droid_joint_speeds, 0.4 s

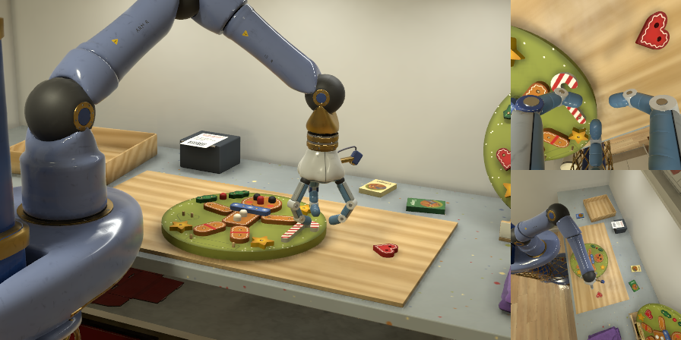R joints 6 56 -51 99 53 54 68, 418 -322 66, -1 1 -100, -84 -53 1, 42, tips 0 -29 133, 25 14 133, -25 14 133. Torso joints 541. Base. Camera -1009 -859 650, 86 41 -30, 43 -90 2

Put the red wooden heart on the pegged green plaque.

[0.50, 0.42, -0.01, -0.99, -0.02, 0.42, 0.27, 0.71, 0.000, 0.000, 0.000, 0.000, 0.000, 0.000, 0.000, 0.000, 0.000, -0.001, 0.000, 0.000, 0.000]
